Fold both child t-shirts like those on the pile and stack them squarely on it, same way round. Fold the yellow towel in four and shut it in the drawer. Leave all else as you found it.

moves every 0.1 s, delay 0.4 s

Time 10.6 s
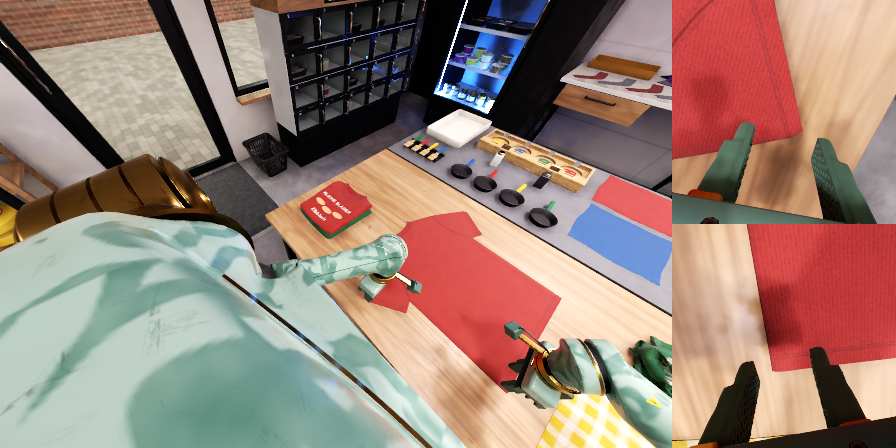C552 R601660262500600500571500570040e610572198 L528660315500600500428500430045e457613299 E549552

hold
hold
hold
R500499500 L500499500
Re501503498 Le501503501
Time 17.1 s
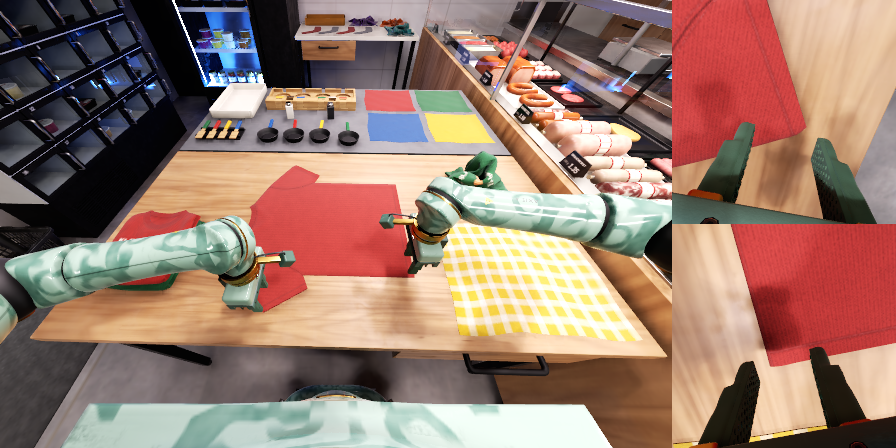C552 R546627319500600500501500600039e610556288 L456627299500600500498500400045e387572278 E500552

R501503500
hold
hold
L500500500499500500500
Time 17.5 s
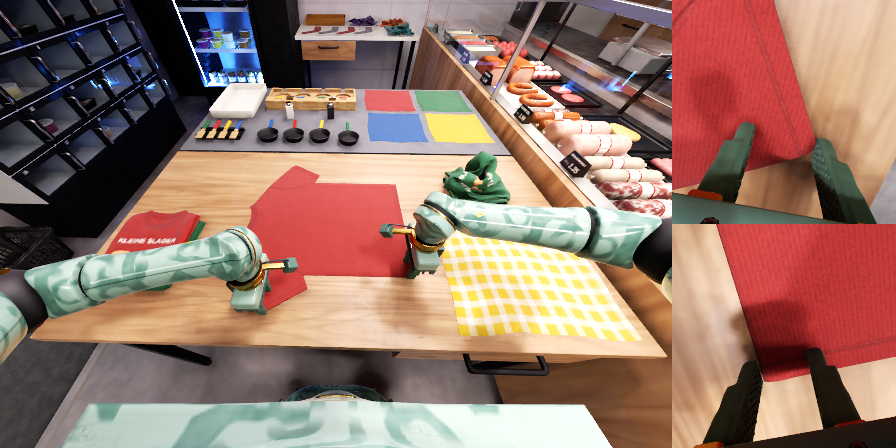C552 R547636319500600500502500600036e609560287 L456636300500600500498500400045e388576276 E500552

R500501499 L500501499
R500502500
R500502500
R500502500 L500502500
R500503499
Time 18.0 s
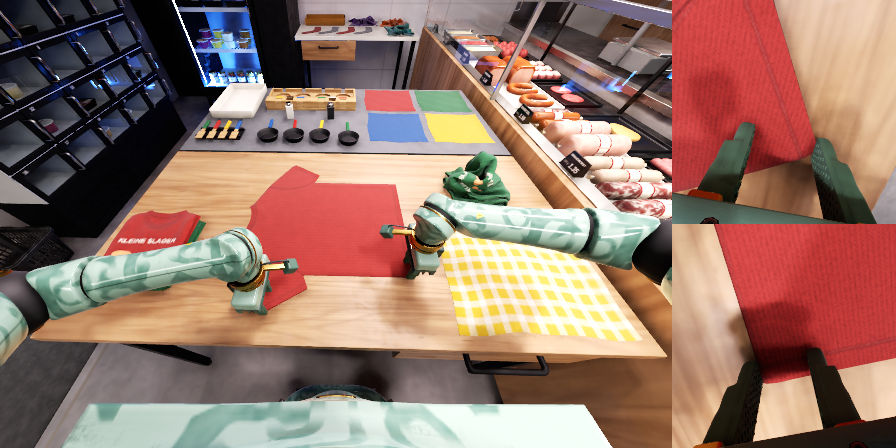C552 R547636319500600500502500600036e609561287 L456636300500600500498500400045e388576276 E500552

R500503499500500500494 L499502499500500500492
R500503500
L500502499
hold
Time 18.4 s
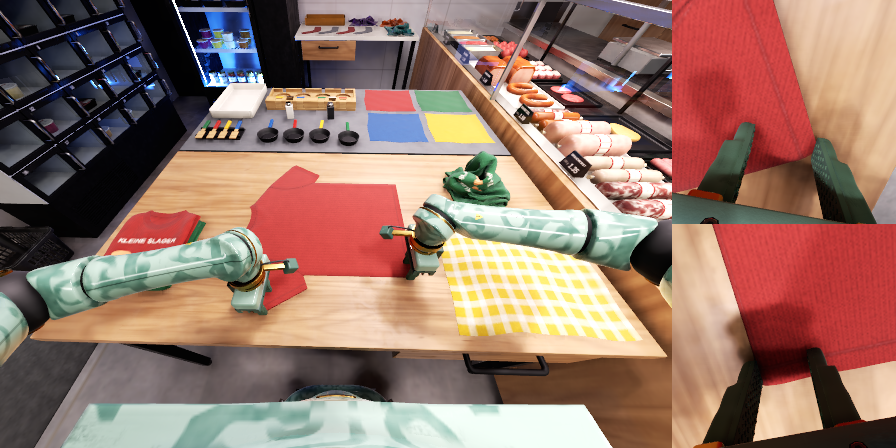C552 R547637319500600500502500600036e609561287 L456636300500600500498500400045e388576276 E500552

R500502499500500500495 L500502499499500500494
hold
R500502499499500500494 L500502499499500500493
hold
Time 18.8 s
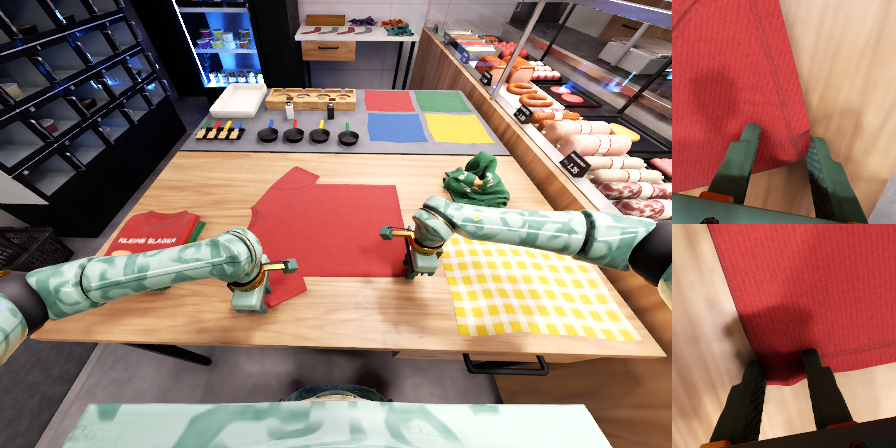C552 R547638319500600501502499600030e609561287 L456636300500600500498500400037e388577276 E500552

R500502499499499500494 L500502499499500500493
hold
R500502499500500500495 L500502499500500500493
hold
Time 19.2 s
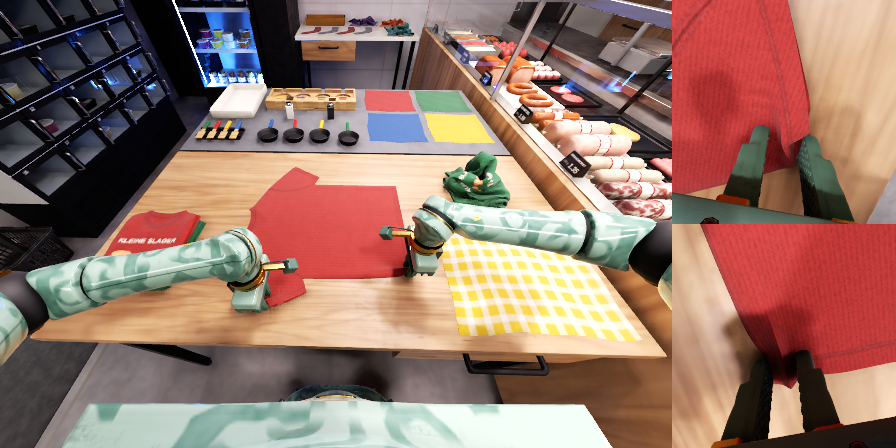C552 R547638319500600501502499600020e609561287 L456636300500600500498500400025e388577276 E500552

R500503499499500500497 L500502499499500500496
hold
R500502499 L500503499500500500495
R500502499500500500500
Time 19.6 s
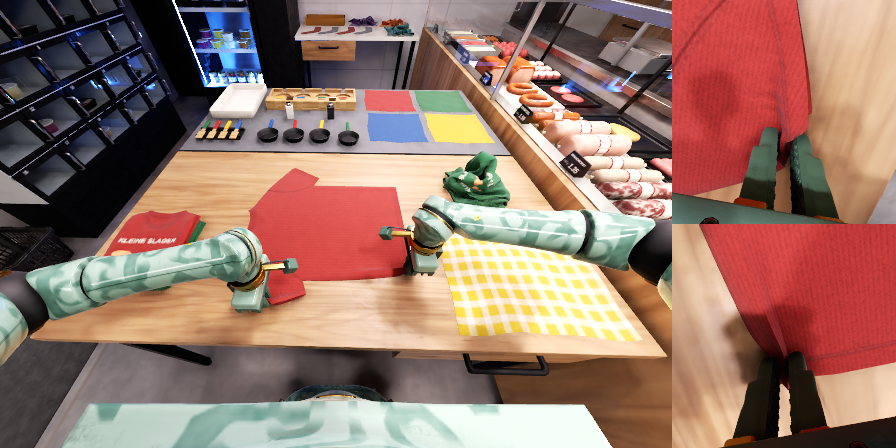C552 R547638319500600501502499600009e609561287 L456636300500600500498500400012e388577276 E500552

L499502499499500500500
hold
hold
hold
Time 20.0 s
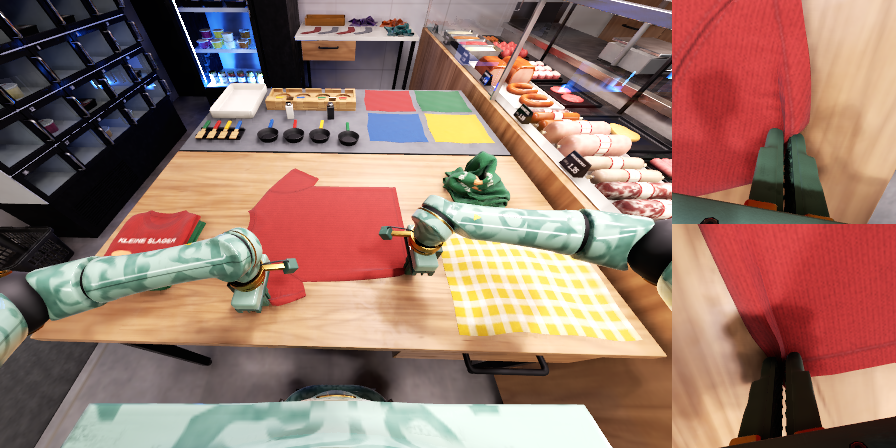C552 R547638319500600500502500600005e609561287 L456636300500600501499501400004e388577276 E500552

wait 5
L500503499
hold
L499502499
R500503499
hold
R500502499
hold
hold
hold
hold
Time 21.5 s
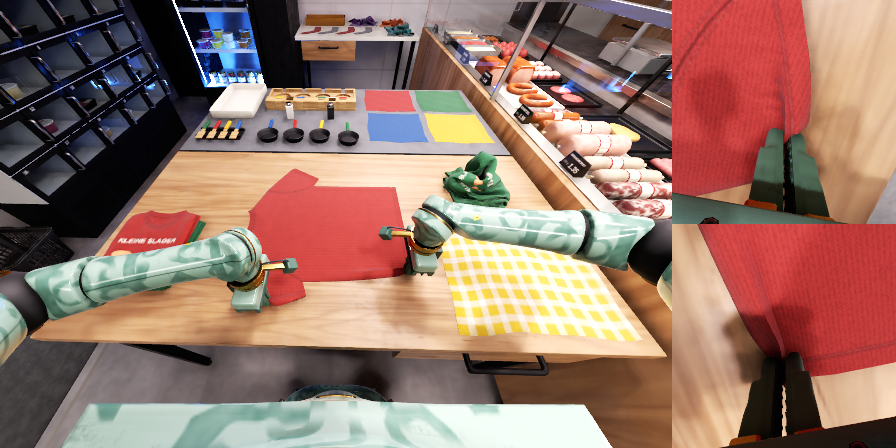C552 R547638319500600501502499600005e609561287 L456636300500600500499500400004e388576276 E500552

L500503499
hold
L499502499
hold
R500503499
hold
R500502499
hold
L500503499
hold
L500502499
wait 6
R500503499
hold
hold
R500502499
hold
hold
hold
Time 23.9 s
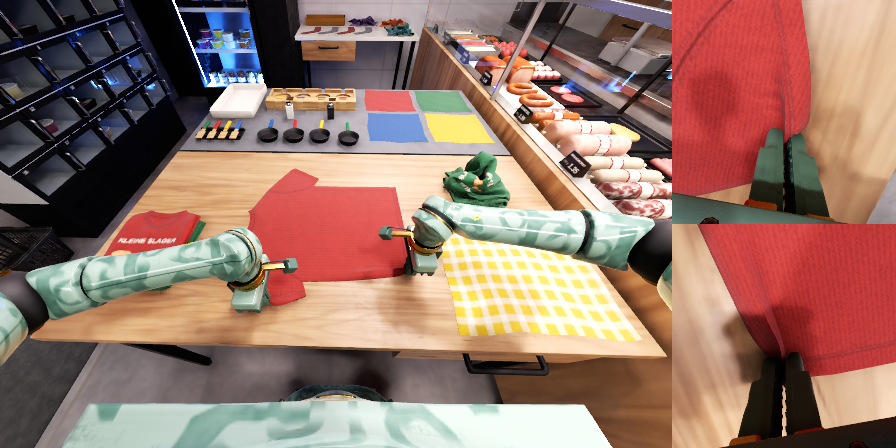C552 R547638319500600501502499600005e609561287 L456636300500600500499500400004e388576276 E500552

hold
hold
hold
R500503499
hold
R500502499
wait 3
R500499497 L499499496
R500496493499500500500 L499496492
R500495486 L499495486
R500496480 L499495481
R499498478 L500497478
R499499478 L500498477
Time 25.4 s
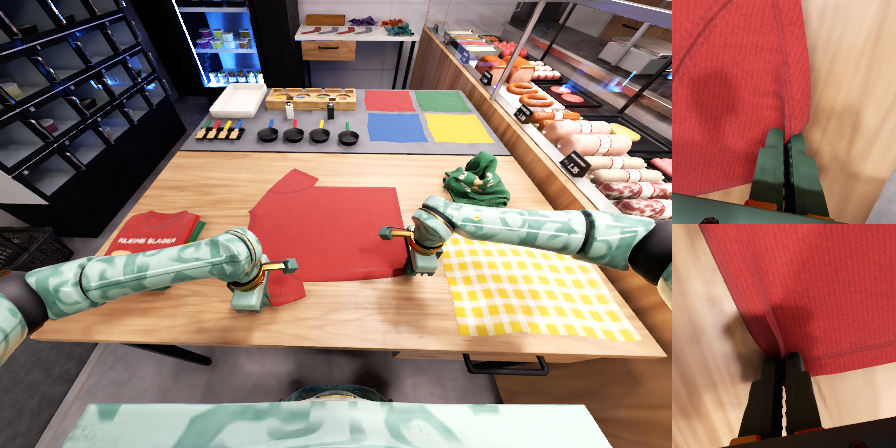C552 R547637319500600501502499600005e609561287 L456636300500600500499500400004e388576275 E500552

R500499478 L499499477
R500499477 L499499477
R500500477 L500498477
R499499479499500500500 L500497479499500501500
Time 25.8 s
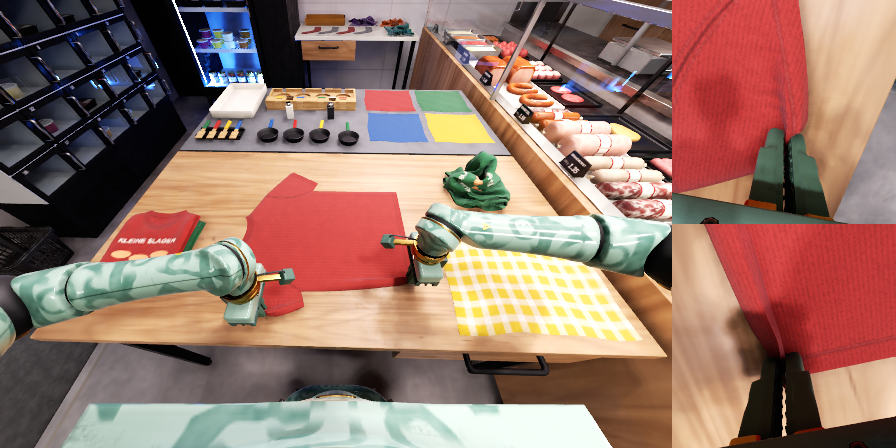C552 R547636311500600500502500600005e612561285 L456634292500600500499500400004e385576273 E500552

R500497485498500500500 L500492487498500501500
R500496492497500500500 L500487495497500500500
R500495498496500500500 L500483504496500500500
R500494502496500500500 L500482509496500500500
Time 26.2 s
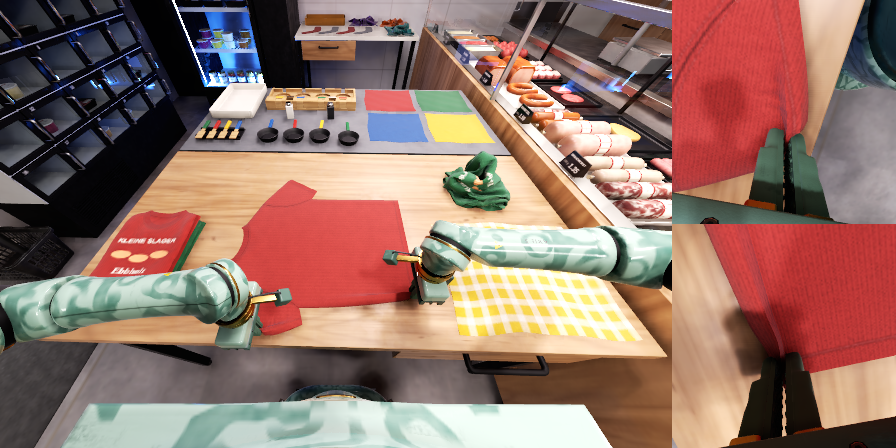C552 R547636301500600500502500600005e614561282 L456634282500600500499500400004e384576270 E500552

R500494504497500501500 L500482511496500500500
R500494504497500501500 L501481512497500500500
R500494504497500500500 L501482513497500500500
R500494504497500500500 L500483513496500500500
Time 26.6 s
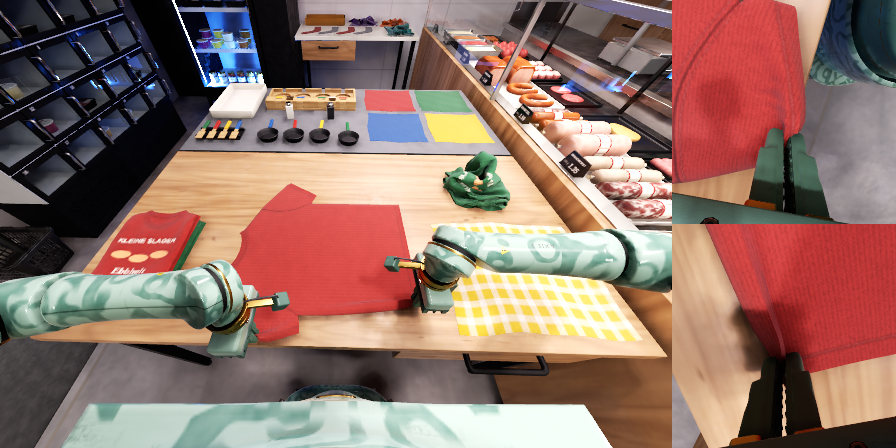C552 R547634297500600496502504600005e615561281 L455629280500600496499496400004e384574273 E500552

R500495504496500500500 L500484514496500500500
R500495505496500500500 L500485515497500500500
R500495505497500500500 L500487516497500500500
R500495505497500500500 L501487517496500500500
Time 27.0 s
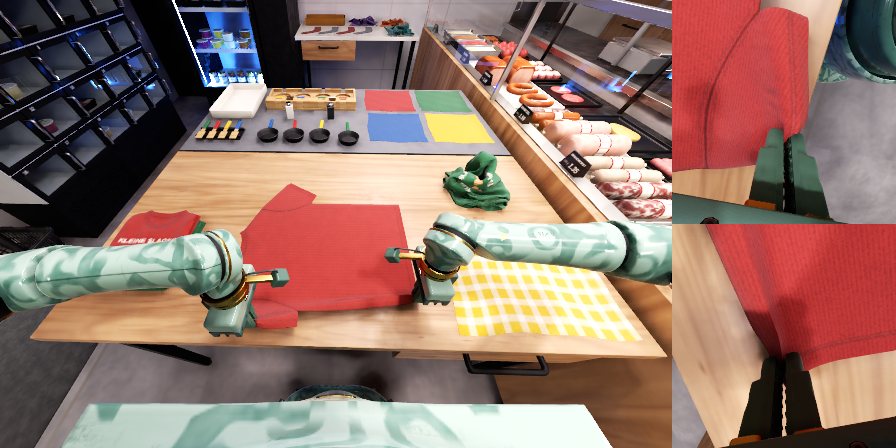C552 R547631299499600491502509600005e614559283 L456621285500600491499491400004e384568278 E500552

R500496505496500500500 L501488518496500500500
R500497506496500500500 L500490519497500500500
R500497506497500500500 L500491519497500500500
R500497506497500500500 L500493519496500500500
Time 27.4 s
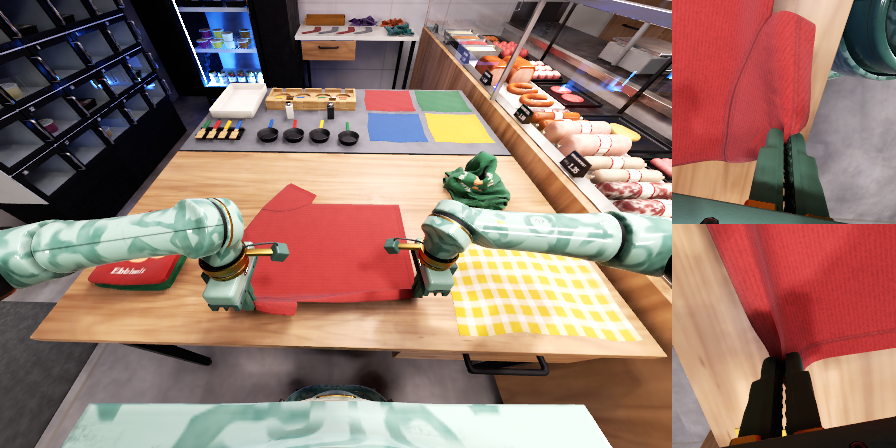C552 R547629301499599486502514599005e613558284 L456614291500599486499486401004e385563282 E500552

R500497506496500500500 L501495520496500500500
R500498506496500500500 L501496520497500500500e509500508
R500499505497500500500 L500497516498500500500
R500499504498500500500 L500499511498500500500
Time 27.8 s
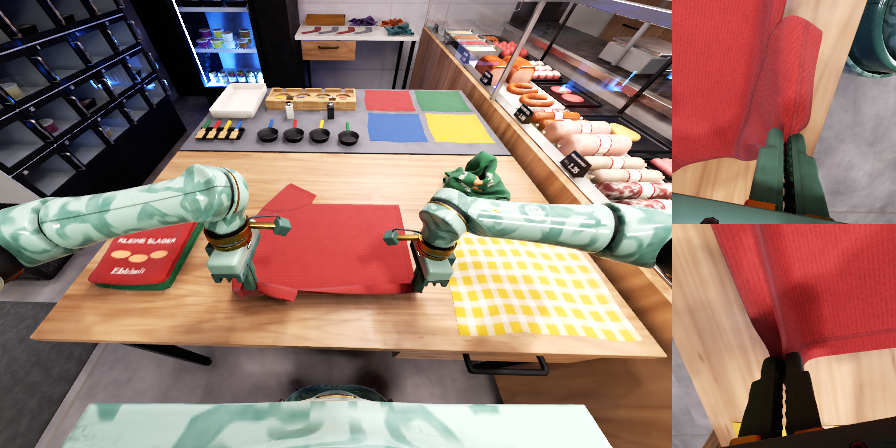C552 R547628304499598480502520598005e612557286 L456609300500598480498480402004e388559286 E500552

L500499506
hold
hold
hold
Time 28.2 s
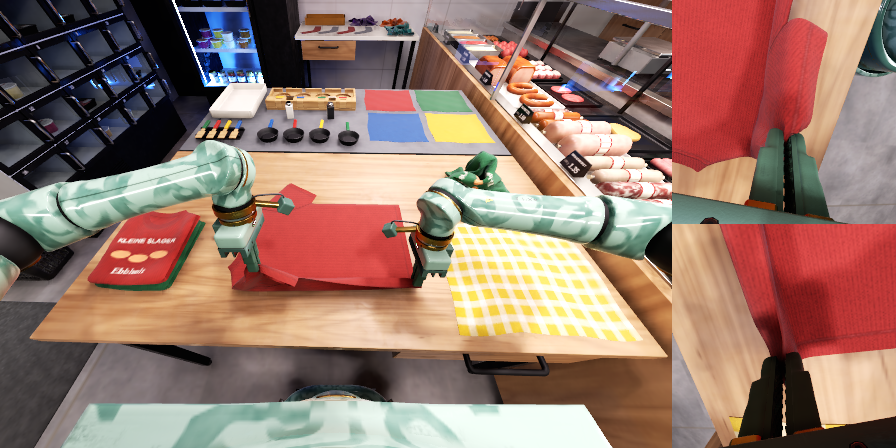C552 R547627306499597475502525597005e610556288 L456607308500597475498475403004e391558289 E500552

hold
R501499502499500500500 L500500505499500500500
R501499504498500500500 L500500511498500501500
R500499507497500500500 L501502517497500501500
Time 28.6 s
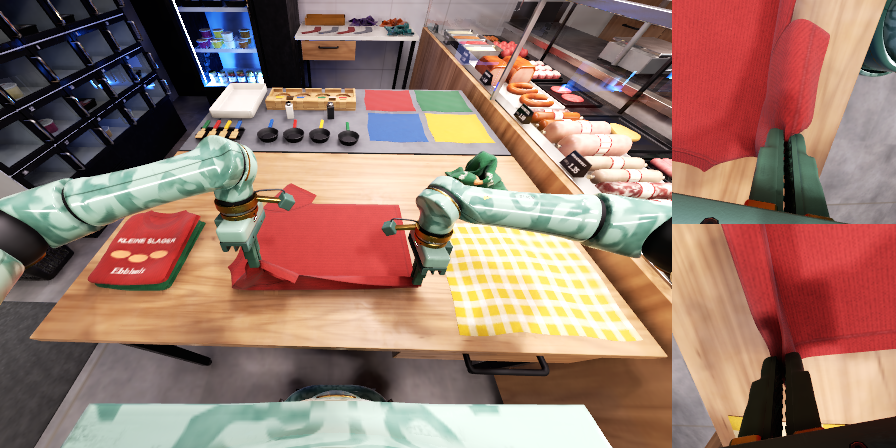C552 R547627307499597474502526597005e610556288 L456607310500597474498474403004e392558290 E500552

R500499508496500500500 L501503522497500500500
R500499508496500500500 L500504524496500500500
R500500508496500500500 L500506524496500500500
R501502507496500500500 L501510522497500500500
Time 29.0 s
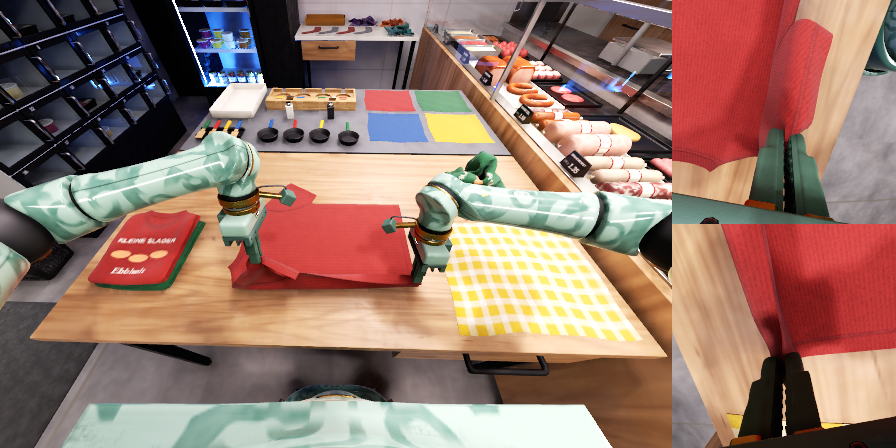C552 R547627308499596472502528596005e609556289 L456607313499596472499472404004e393557291 E500552

R500503506496500500500 L500513521497500500500
R500504506496500500500 L500515519497500500500
R500504506496500500500 L500516518497500501500
R500504505496500500500 L500518518497500501500
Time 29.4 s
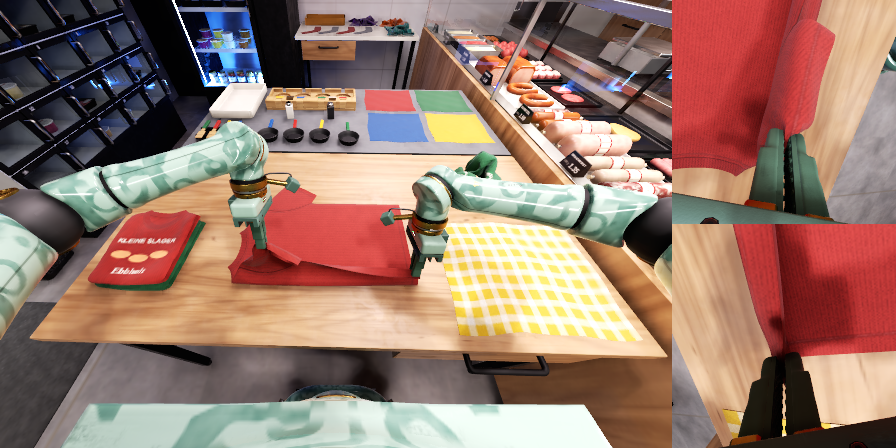C552 R547627312499594466502534594005e606556291 L456610324499594465499465406004e400558296 E500552

R500505505496500500500 L501519517497500500500
R500505504496500500500 L500520515497500500500
R501505504496500500500 L500520513497500500500
R500506504496499500500 L500521513496500500500
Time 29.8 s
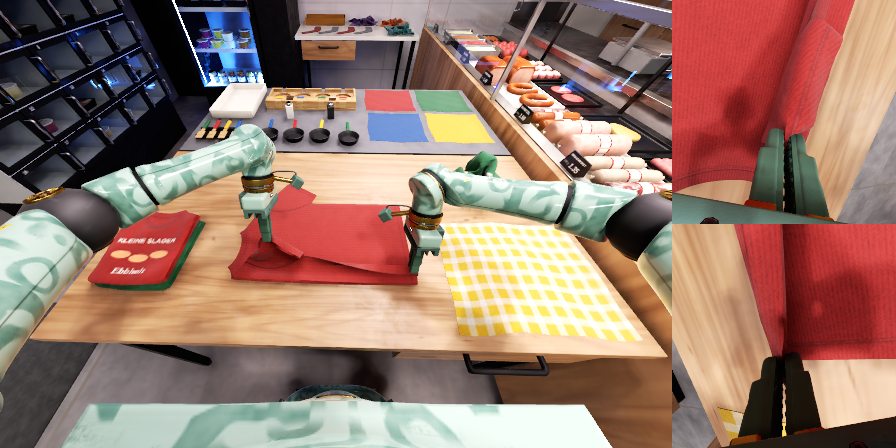C552 R547629315499592460502540592005e602557294 L456617332499591459499459409004e408560299 E500552

R500506503496500500500 L500521512497500501500
R500505502497500500500 L500518509498500501500
R500503501 L500512505
R500501500499500500500 L500506501500500500500
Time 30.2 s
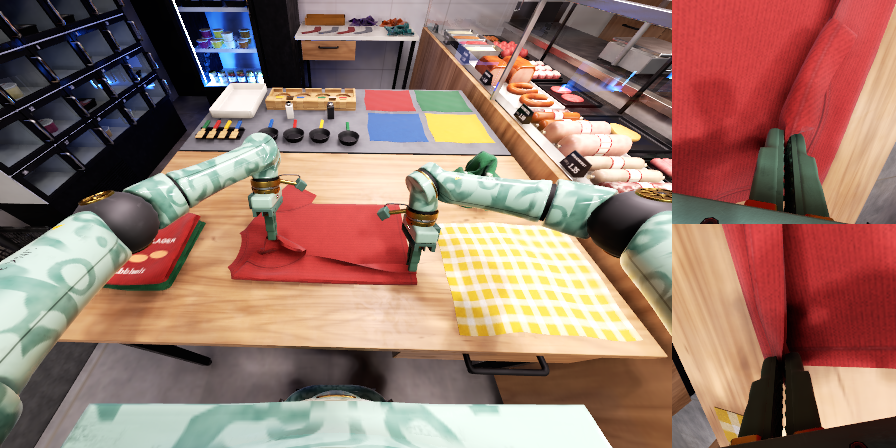C552 R547631317499589454502546589005e599558296 L456626339499589454499454411004e420565302 E500552

hold
hold
hold
hold
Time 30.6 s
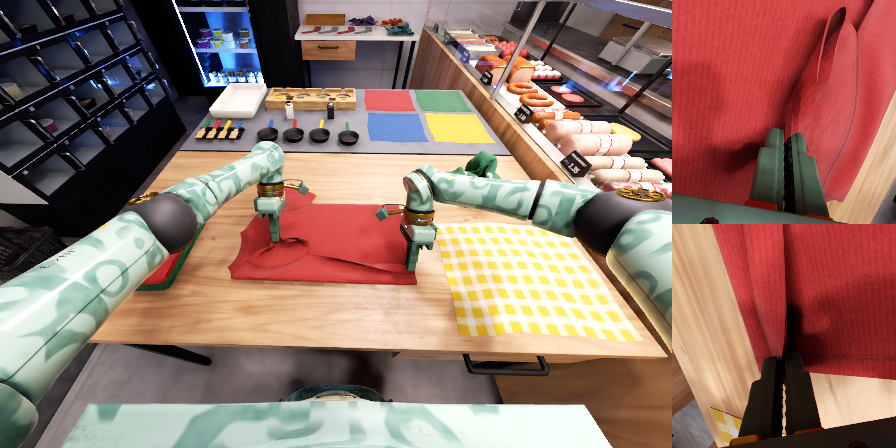C552 R547633318499587450501550587005e595559297 L456632342499587450499450413004e433567303 E500552

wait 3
R501498500500500500513 L500499501500500500515
R501497501500500500529 L500498502500500500531
R500496503 L500496503
R499495504501500500500 L500495504500500500506
R500492506503500500500 L500492506503500500500
